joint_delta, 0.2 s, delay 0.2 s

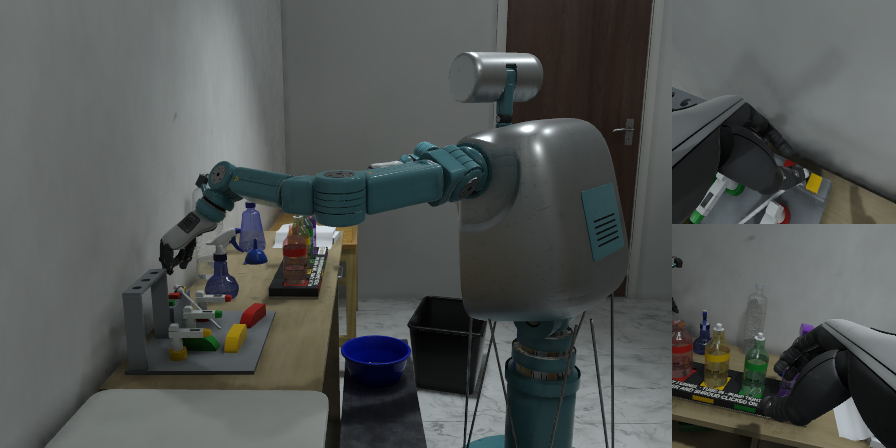R joints 66 26 -46 118 54 -60 47, 515 42 950, -4 64 -77, 82 47 34, 32, tips 15 24 124, 21 70 125, 4 71 125. L joints 49 86 -31 86 56 -72 106, 525 662 876, 45 -11 -89, 6 -99 16, 8, tips 15 -30 125, 16 -63 126, 6 -43 74. Torso joints 169. Base. Camera -570 1292 1225, 68 -70 -21, -72 -70 -2

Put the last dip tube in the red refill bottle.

R500500500500500500500500t500500500i500500500m500500500 L495474495488478512503501t500500500i500500500m500500500 B500500500
